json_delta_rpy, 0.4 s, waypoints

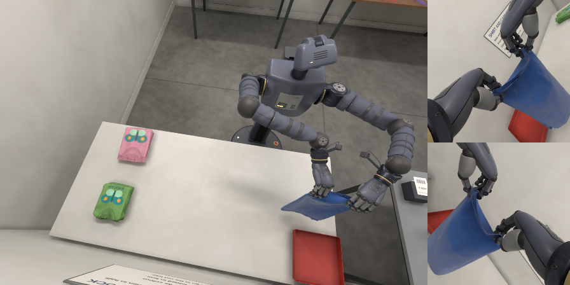R 614 106 457, 45 -3 -89, 83 38 40, 0, tips 16 44 123, 21 58 125, 4 57 125, -13 53 122, -27 55 110. L 638 244 457, 42 -12 -90, -65 65 -39, 0, tips 16 -43 122, 21 -57 125, 4 -58 124, -12 -55 122, -28 -56 109. Base. Camera 843 -304 1298, -41 -7 -91, -17 99 1

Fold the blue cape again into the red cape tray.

{"right": {"position": {"x": 0.0, "y": 0.0, "z": 0.1}, "rotation": {"roll": 0.1, "pitch": 0.0, "yaw": -0.1}, "thumb": {"thumb_x": 1.1, "thumb_y": 8.3, "thumb_z": -3.4}, "index": {"index_x": -0.6, "index_y": -7.9, "index_z": -2.9}, "middle": {"middle_x": -0.3, "middle_y": -1.8, "middle_z": -0.9}, "ring": {"ring_x": 0.0, "ring_y": 0.7, "ring_z": 0.0}, "little": {"little_x": 0.1, "little_y": 0.4, "little_z": 0.0}}, "left": {"position": {"x": 0.0, "y": -0.3, "z": 0.4}, "rotation": {"roll": 0.0, "pitch": -0.1, "yaw": 0.0}, "thumb": {"thumb_x": 0.4, "thumb_y": -5.2, "thumb_z": -1.9}, "index": {"index_x": -0.3, "index_y": 5.8, "index_z": -2.1}, "middle": {"middle_x": 0.1, "middle_y": 0.6, "middle_z": 0.0}, "ring": {"ring_x": 0.0, "ring_y": -0.8, "ring_z": 0.0}}, "base": {"forward": 29.8, "left": 0.3, "turn_left": 1.3}}
